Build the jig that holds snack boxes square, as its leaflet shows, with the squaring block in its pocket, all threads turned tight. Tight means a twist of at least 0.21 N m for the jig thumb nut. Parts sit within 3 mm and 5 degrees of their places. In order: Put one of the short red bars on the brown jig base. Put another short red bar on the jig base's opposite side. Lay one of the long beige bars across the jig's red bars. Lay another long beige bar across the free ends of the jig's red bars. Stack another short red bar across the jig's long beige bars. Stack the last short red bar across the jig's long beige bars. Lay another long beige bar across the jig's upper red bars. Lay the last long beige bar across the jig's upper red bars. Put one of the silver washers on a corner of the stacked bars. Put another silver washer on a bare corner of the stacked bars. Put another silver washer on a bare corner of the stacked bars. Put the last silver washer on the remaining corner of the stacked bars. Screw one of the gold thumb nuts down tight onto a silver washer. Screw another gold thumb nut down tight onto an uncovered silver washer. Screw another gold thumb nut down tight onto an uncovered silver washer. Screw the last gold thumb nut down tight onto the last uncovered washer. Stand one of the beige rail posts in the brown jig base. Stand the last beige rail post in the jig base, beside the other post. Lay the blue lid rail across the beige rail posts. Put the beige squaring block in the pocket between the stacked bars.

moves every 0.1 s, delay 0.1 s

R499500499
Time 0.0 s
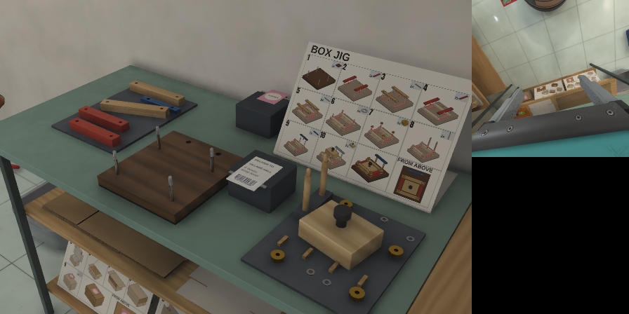C533 R366628427500600500426500568110

B502499500
B506497502
B513494504
B520491505
B526488506
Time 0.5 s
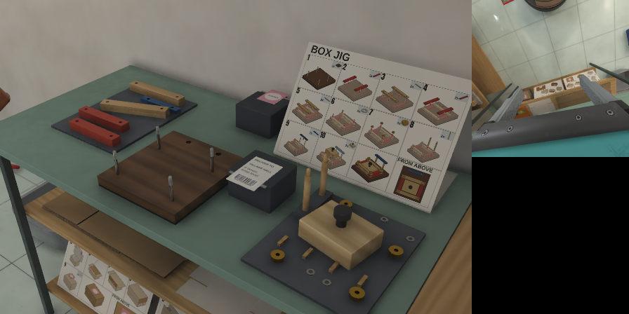C533 R370628430500600500426500567110

B532486508
B538483510
R499501500 B543481512
B548478513
B552476513
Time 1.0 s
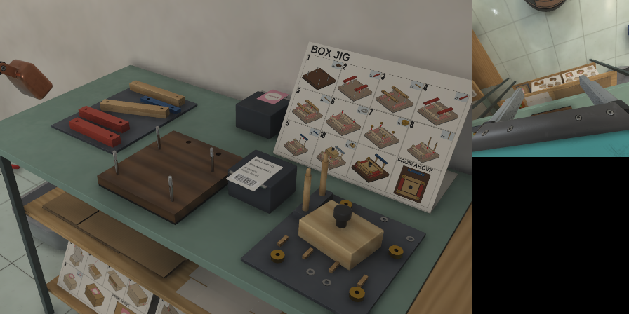C533 R387628446500600500423500564110

B556475514
B559474515
B562473516
B564472517
B566471517
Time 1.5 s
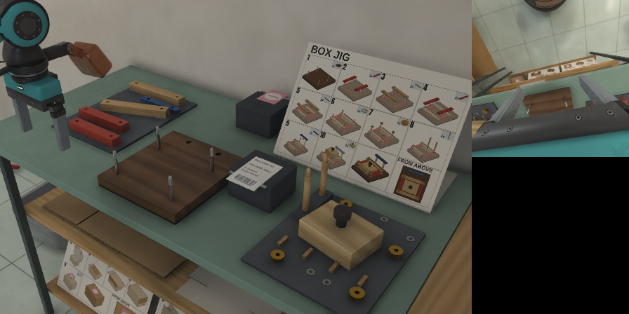C533 R411628469500600500420500559110

B566470517
B565470517
B565471517
B565472517
B562473517
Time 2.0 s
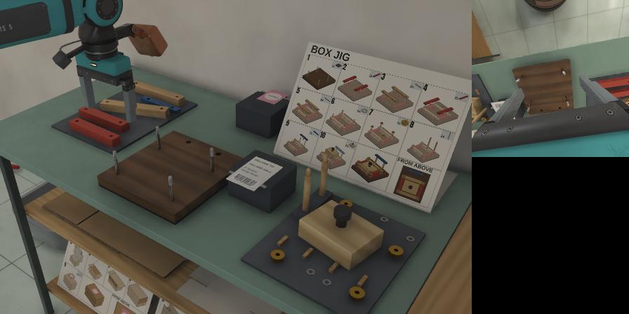C533 R437629497500600500416500554110

B559474516
B556475514
B553476513
B548478513
B543481512
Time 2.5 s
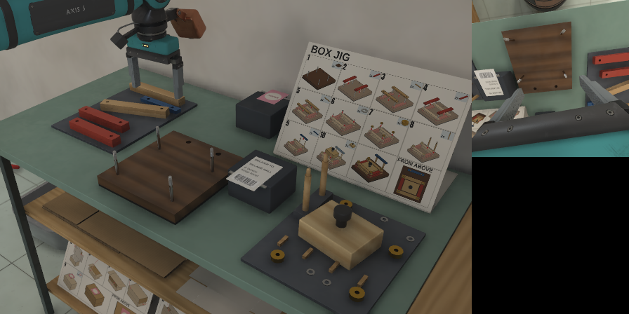C533 R456629522500600500413500549110

B537483510
B532485508
B526488507
B520491505
B513494503
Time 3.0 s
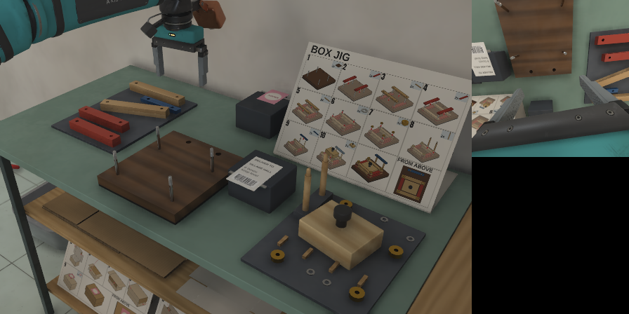C533 R466629535500600500412500547110

B507497502
hold
hold
hold
hold
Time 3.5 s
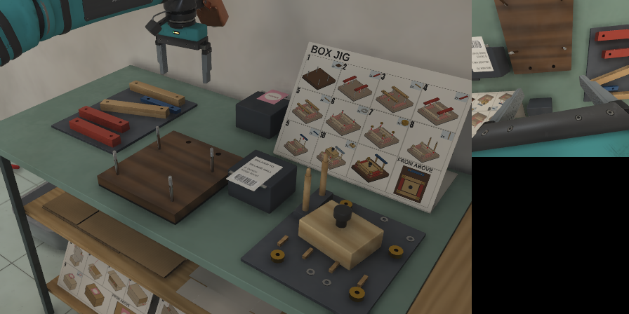C533 R467628537500600500411500547110

R495501501500497500500
R489504502500494500491
R479509505500487500500
R469513508500481500488
R459518512500475500500
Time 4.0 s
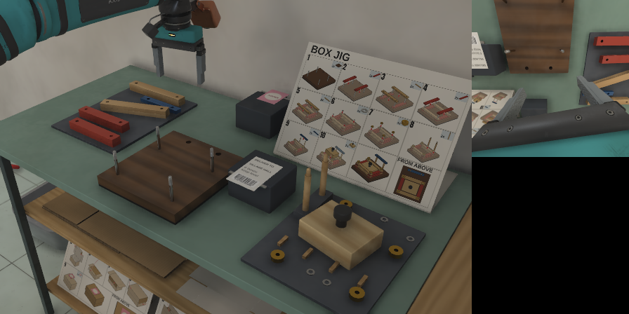C533 R461632539500600500406500534093

R453521514500472500491
R450523515500470500500
R449524514501469500492
R449524514501468501500
R449524515501468501491
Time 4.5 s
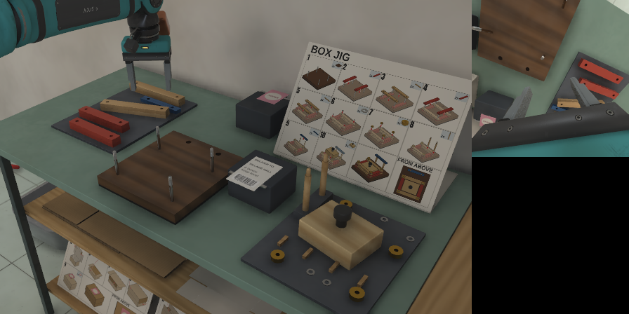C533 R441642545501600500401501490076

R449524515500468501500
R449524515500469500492
R449524514500469500500
R449524515501469501493
R452524514500470501500
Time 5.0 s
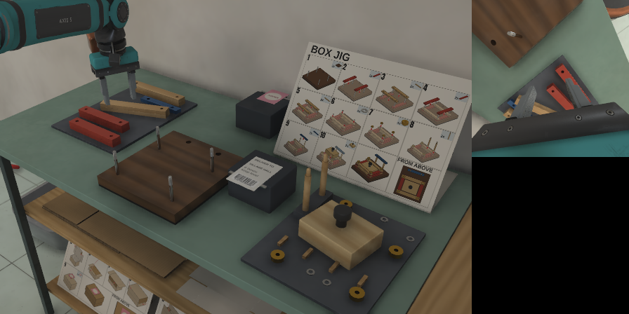C533 R418653552501600500416501445052

R456522513500473501495
R463520510500477501500
R471517508501482501500
R480513505501488501500
R488509503500493501500
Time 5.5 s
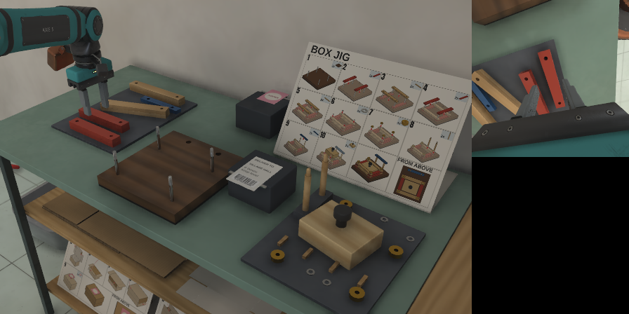C533 R403662556500600500439500421047

R494505501
hold
hold
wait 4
R500497498
hold
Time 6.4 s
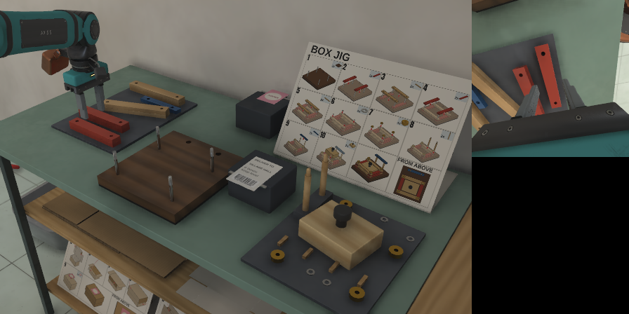C533 R402663557500600500441500419047

hold
hold
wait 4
R501504500
R501510500
R501518501
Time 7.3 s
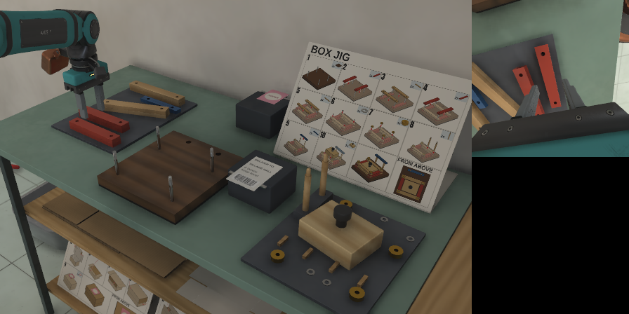C533 R402664557500600500441500419047

R501522502501500499500
R501520501
R501514500
R500507499
hold
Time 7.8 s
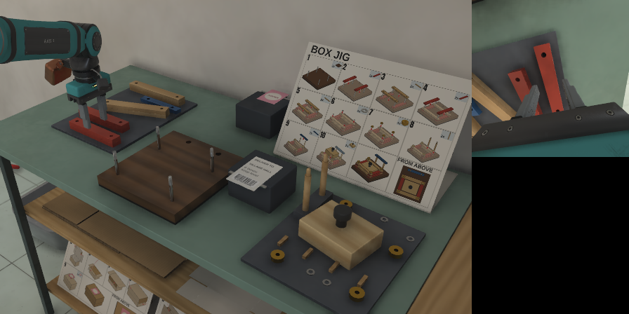C533 R402672557501600500441501419047

R500500499
hold
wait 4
R500500499500501500500
R500502499
R500504499
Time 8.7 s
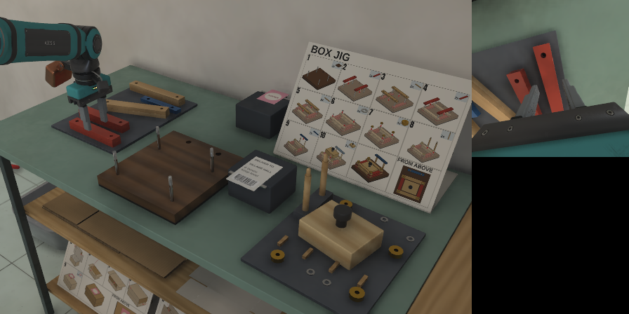C533 R402673557501600500441501420047

R500505499
R500505499
R500505499
R500505499
R500505499
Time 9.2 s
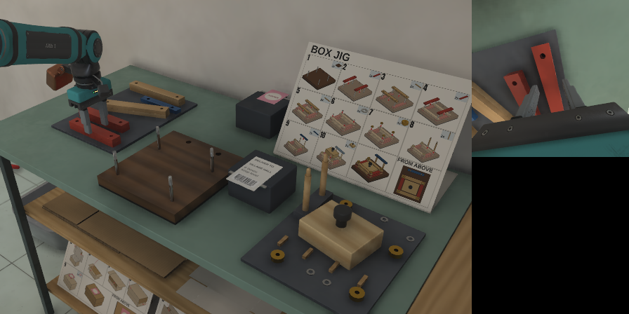C533 R402675557501600500440501420047

R500505499
R500506499
R500505499
R500504499
hold
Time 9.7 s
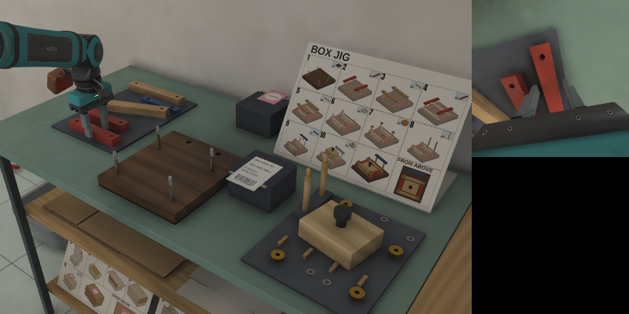C533 R402678557501600500440501420047

hold
hold
R500499499500500501460
R500499499500500501460
R500499499500500500461
hold
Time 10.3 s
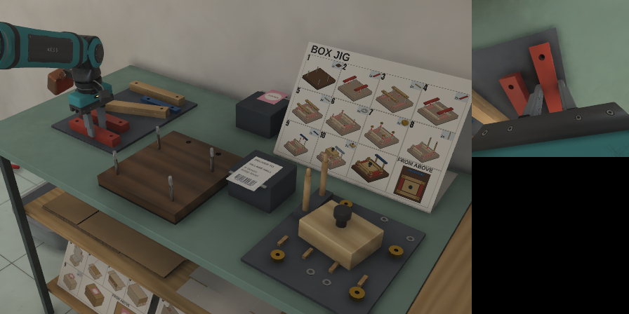C533 R402679557500600500440500420029

hold
hold
R500493499
R501486498500501500500
R504473495500505500500
R508463489500510500500
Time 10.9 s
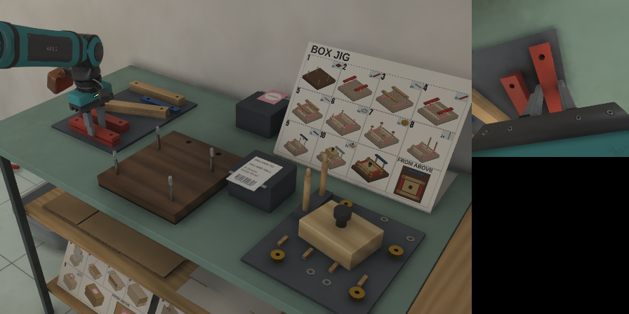C533 R402676557500600500440500420029

R515459481500519500500
R520462473500528500500
R524470468500534500500
R527476465500536500500
R527482464500537500500
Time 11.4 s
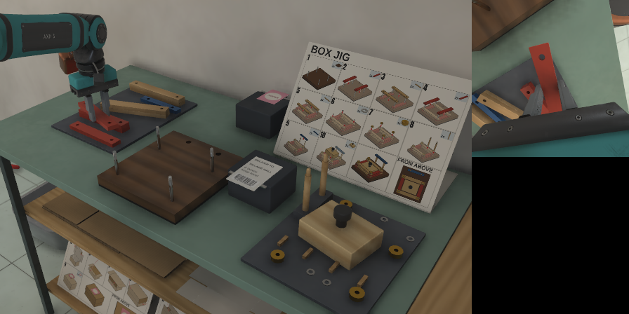C533 R410661548500600500416500447029

R527486464500538500500
R527489464500538499500
R528491464500538499500
R528492464499537499500
R527493464499537500500
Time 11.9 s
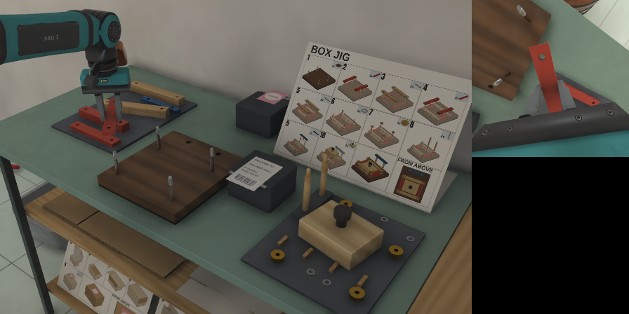C533 R422656533500600501400500501029

R526494465500536500500
R524495468500533499500
R520496473500528499500
R516499478499522499500
R511501485499516499500
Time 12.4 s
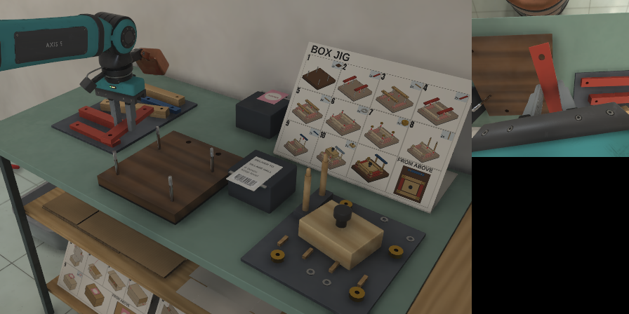C533 R433654519500600501413499549029

R507502490500510500500
R503501495500505500500
R501500497
hold
hold
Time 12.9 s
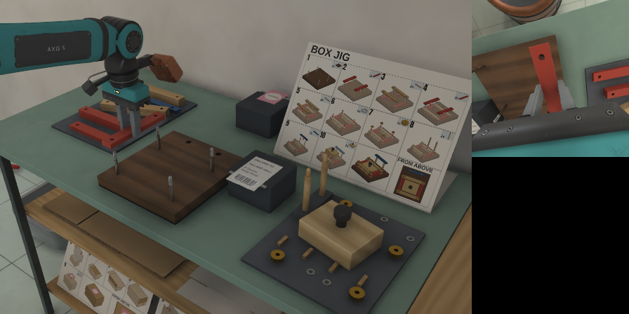C533 R435655516500600500420500560029

hold
hold
hold
R499499500
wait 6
R500500499
R501502498
R501503497
R501504498
R500505498
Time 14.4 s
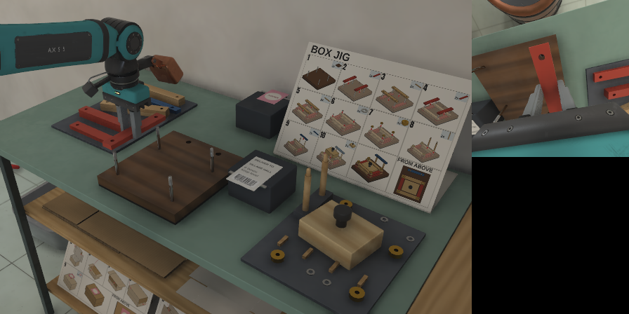C533 R436656516500600500420500560029

R500506499
R499506499
R499506499
R499506499
R500506499
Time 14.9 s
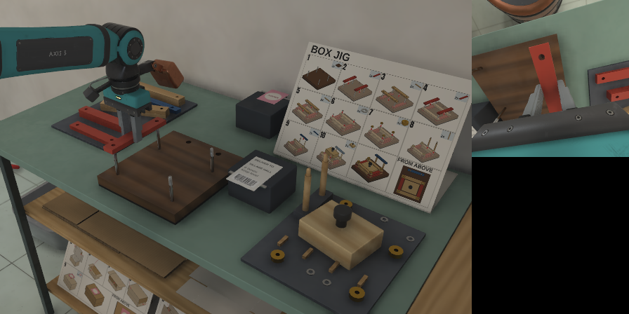C533 R436659516500600500420500560029

R500506499
R500506500
R499505499
R499505499
R499506499
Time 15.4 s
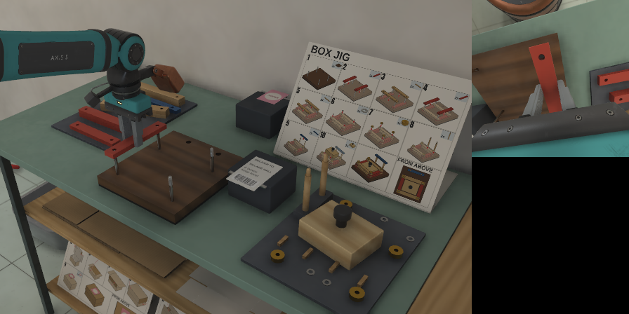C533 R436662516500600500420500560029

R499506499
R500506500
R500505500
R500506500
R499506499
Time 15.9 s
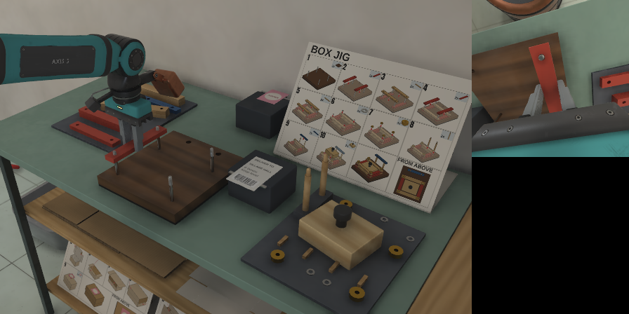C533 R436665516500600500420500560029

R499506499
R499506499
R500506499
R500506499
R500505499
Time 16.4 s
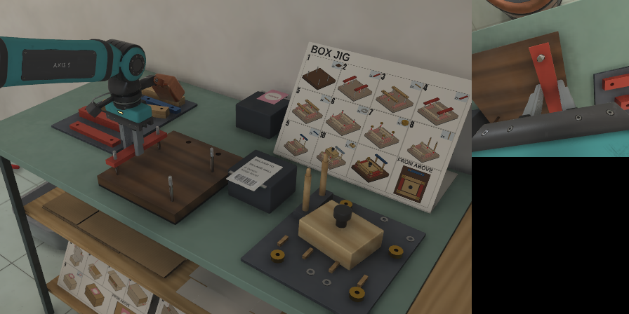C533 R436668516500600500420500560029

R499505499
R499506499
R499506500
R500506500
R500506500
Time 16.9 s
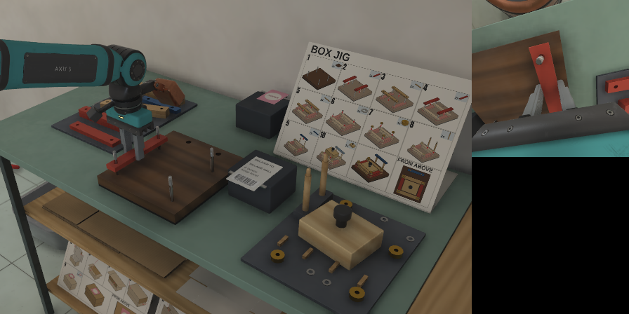C533 R436671516500600500420500560029

R500506499
R499506499
R499506499
R499506499
R500505499
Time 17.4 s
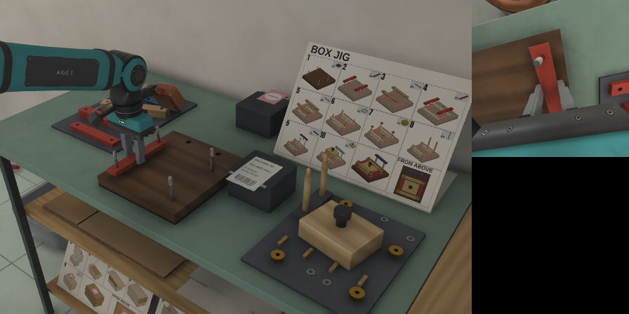C533 R436675516500600500420500560029

R500503499
hold
hold
hold
R499499500500500500513
hold
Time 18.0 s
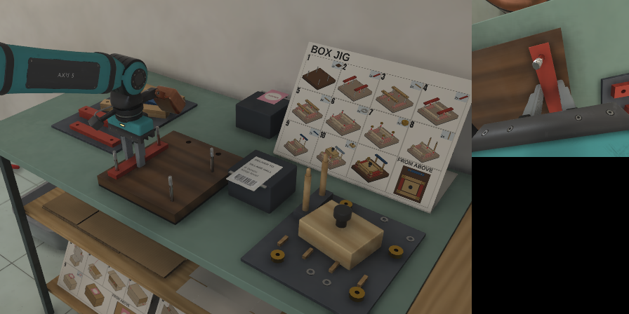C533 R436676515500600500420500560029

hold
R500499499
hold
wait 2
R499493499
R498487501500499500500
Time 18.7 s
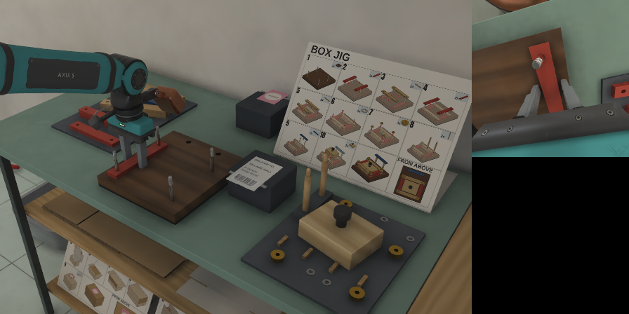C533 R436676516500600500420500560042

R494480507500492499500
R488477514500484500500
R481479523500475500500
R476484529500468500500
R473490533500464500500
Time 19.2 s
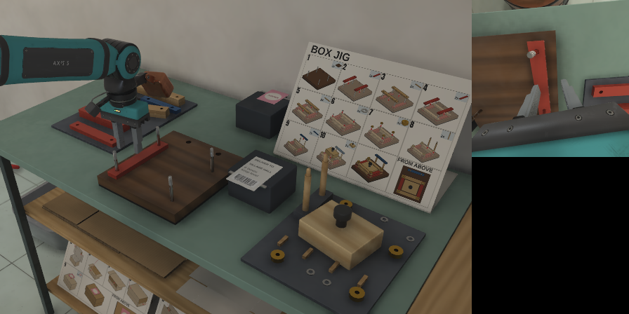C533 R430668523500600500407500537042

R472494534500463500500
R472496534500462501500
R472498535501462501500
R472499535501462501500
R471500535501463501500
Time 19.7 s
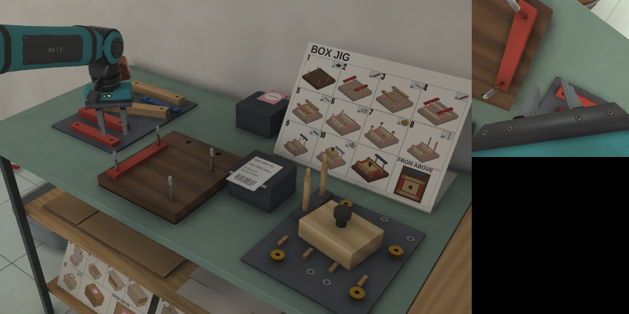C533 R419666536500600500401500486042

R471502534500463500500
R472505534500463500500
R474508532500465500500
R476511529500468501500
R481514524500474501500
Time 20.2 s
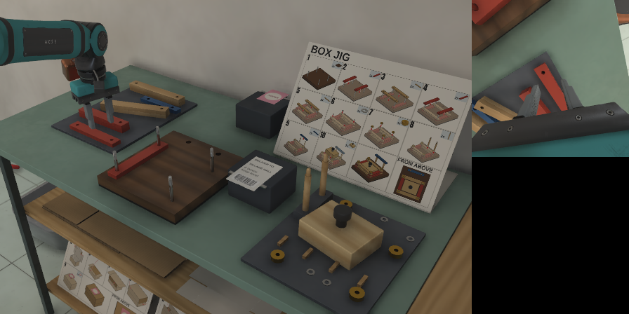C533 R406669552501600500426500432042

R485516518501480501500
R491516511501488501500
R495513505500494500500
R499507501500498500500
hold
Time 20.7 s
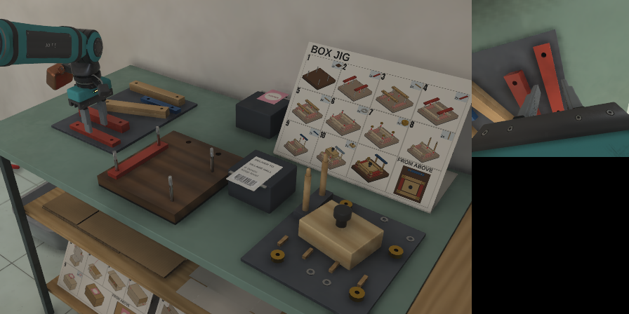C533 R402675558500600500441500419042

hold
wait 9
R500499499500500500503
R500501498
R500504498500500500504
R500505498
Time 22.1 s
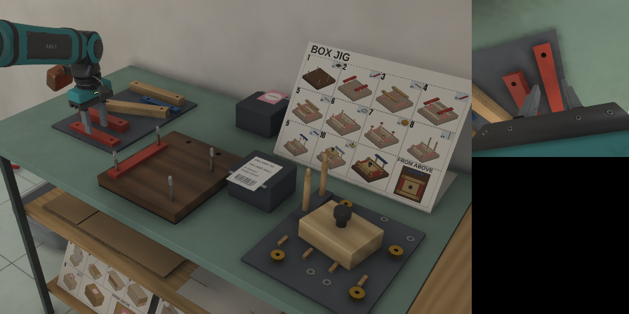C533 R402676557500600500441500419045

R500506499
R500505499
R500506499
R500505499
R500505499
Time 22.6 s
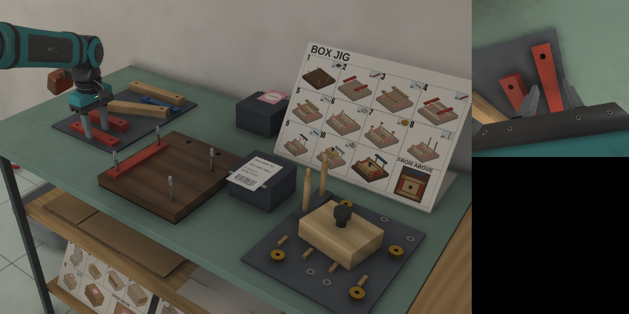C533 R402679557500600500441500419046

R500505499
R500505499
R500504499
hold
hold
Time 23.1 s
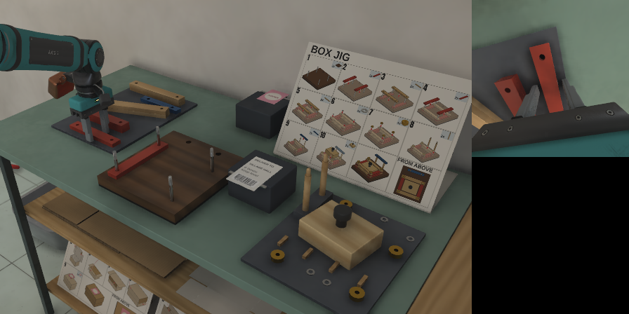C533 R402682557500600500441500419046

R500499499501500500460
R500499499501500500460
R500499499500500500460
R500499499500500500490
R500499499500500500490
R500499499500500500490
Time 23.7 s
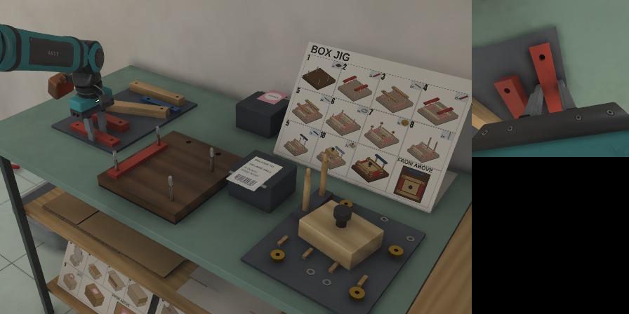C533 R402682557500600500441500419029

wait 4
R500493499
R501486499500501500500
R503472497500502500500
R506461493500504500500
R513453485500509500500
R521451477500514500500
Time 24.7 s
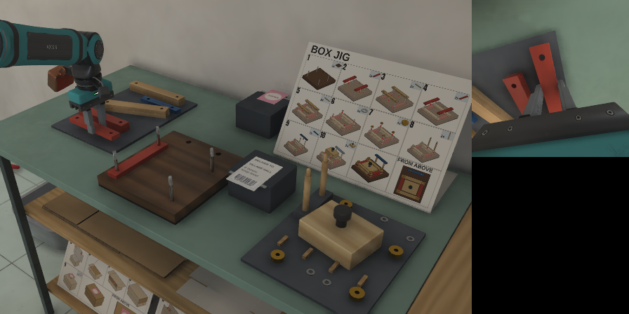C533 R403672556500600500438500421029

R530456469500519500500
R536464463500523500500
R539473460500526500500
R541480458500527500500
R542486457500527499500
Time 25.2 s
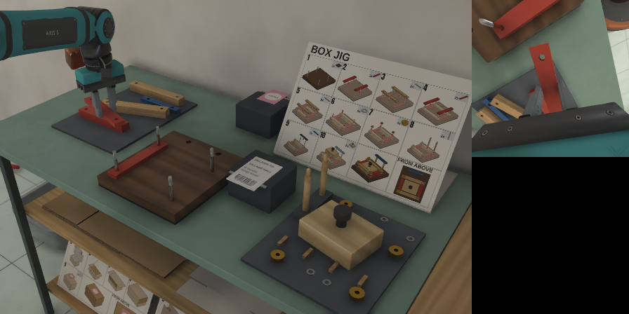C533 R417656542499600500417500445029

R542490456500528499500
R542494456499528499500
R543496456499528500500
R543498456499528499500
R543499456500528499500
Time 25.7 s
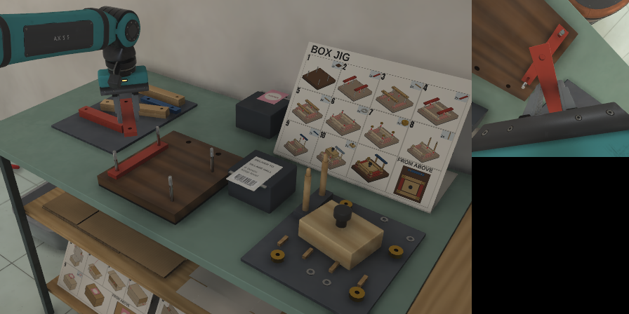C533 R434653526499600500402499480029

R543500455500528499500
R543501455500528499500
R543502456499528499500
R542502457499528499500
R540503459499526499500
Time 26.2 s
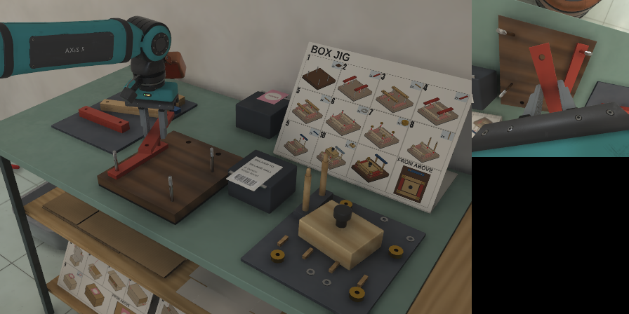C533 R455653505500600501404499527029

R537504461499524500500
R531505467499520500500
R525506474499517499500
R517507482499511499500
R510507489500507499500
